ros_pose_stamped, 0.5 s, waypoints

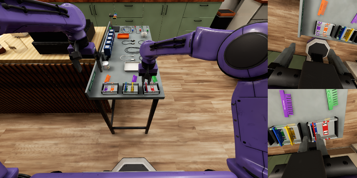R 556 -76 77, 0 0 -100, 3 -100 0, 24. L 529 205 205, 0 0 -100, 0 -100 0, 94. Camera 126 -1 551, 62 -1 -78, -1 -100 0
right_pose: {position: {x: 0.5561, y: -0.0761, z: 0.0773}, orientation: {x: -1.000, y: -0.014, z: -0.002, w: 0.002}}
right_gripper: {position: 0.0238}
left_pose: {position: {x: 0.5289, y: 0.2054, z: 0.2054}, orientation: {x: 1.000, y: 0.000, z: 0.000, w: 0.000}}
left_gripper: {position: 0.0940}

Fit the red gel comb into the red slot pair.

right_pose: {position: {x: 0.5565, y: -0.0831, z: 0.0654}, orientation: {x: -1.000, y: -0.015, z: 0.000, w: 0.000}}
left_pose: {position: {x: 0.5288, y: 0.2058, z: 0.2055}, orientation: {x: 1.000, y: 0.000, z: 0.000, w: 0.000}}
